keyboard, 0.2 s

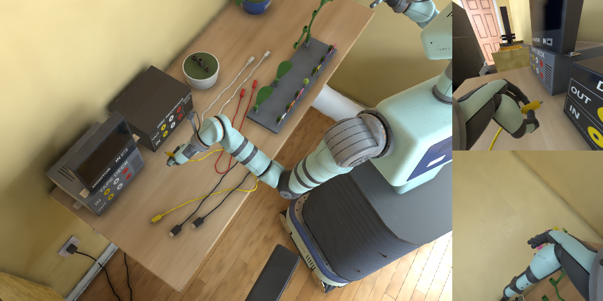R 438 857 991, -92 -12 -37, -35 -19 92, 81, tips 13 -10 103, 18 89 104, 3 90 105. L -179 1132 551, -55 79 28, 47 2 88, 4, tips 15 -26 90, 16 -48 92, 5 -37 53. Base. Camera 1182, 0 89 45, 100 0 0

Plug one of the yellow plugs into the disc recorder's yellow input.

L> d12 f10 w31 e7 x4
